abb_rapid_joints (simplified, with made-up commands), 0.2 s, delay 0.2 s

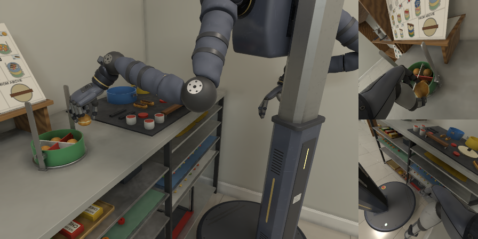R joints -52 30 1 130 50 -63 -34, 119 -201 810, -38 7 -92, 64 74 -21, 96, tips 15 -12 123, 21 106 124, 4 106 125, -13 107 122, -28 104 102. L joints -32 30 43 113 12 -76 69, 277 630 919, 19 2 -98, -8 -100 -3, 24, tips 15 -19 125, 15 -71 125, 7 -45 67, -10 -41 59, -22 -41 53. Torso joints 798. Base. Camera -576 800 1253, 77 -51 -39, -55 -84 0
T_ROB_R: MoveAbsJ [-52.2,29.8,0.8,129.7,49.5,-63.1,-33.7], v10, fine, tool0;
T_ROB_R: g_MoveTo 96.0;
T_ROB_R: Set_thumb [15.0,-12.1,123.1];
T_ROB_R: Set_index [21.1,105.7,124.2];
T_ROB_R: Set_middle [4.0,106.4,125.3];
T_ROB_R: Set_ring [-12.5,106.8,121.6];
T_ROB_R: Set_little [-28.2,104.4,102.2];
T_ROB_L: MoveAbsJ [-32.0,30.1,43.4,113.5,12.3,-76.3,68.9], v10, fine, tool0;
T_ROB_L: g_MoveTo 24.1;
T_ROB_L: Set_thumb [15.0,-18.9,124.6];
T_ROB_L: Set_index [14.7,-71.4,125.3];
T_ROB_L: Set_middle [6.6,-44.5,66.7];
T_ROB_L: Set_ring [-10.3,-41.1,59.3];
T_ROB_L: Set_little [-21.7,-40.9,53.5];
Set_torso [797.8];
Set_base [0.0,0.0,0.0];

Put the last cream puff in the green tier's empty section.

T_ROB_R: MoveAbsJ [-52.1,29.9,0.8,129.6,49.5,-63.1,-33.7], v10, fine, tool0;
T_ROB_R: Set_thumb [14.9,-12.0,123.1];
T_ROB_R: Set_index [21.1,105.6,124.3];
T_ROB_R: Set_middle [3.9,106.3,125.3];
T_ROB_R: Set_ring [-12.6,106.7,121.6];
T_ROB_R: Set_little [-28.2,104.3,102.2];
T_ROB_L: MoveAbsJ [-31.9,32.6,49.4,99.5,15.7,-68.7,64.7], v300, fine, tool0;
T_ROB_L: g_MoveTo 9.0;
T_ROB_L: Set_thumb [15.3,-26.5,123.7];
T_ROB_L: Set_index [15.5,-64.6,124.0];
T_ROB_L: Set_middle [6.6,-44.6,66.7];
T_ROB_L: Set_ring [-10.6,-41.3,59.2];
T_ROB_L: Set_little [-20.9,-40.1,54.2];
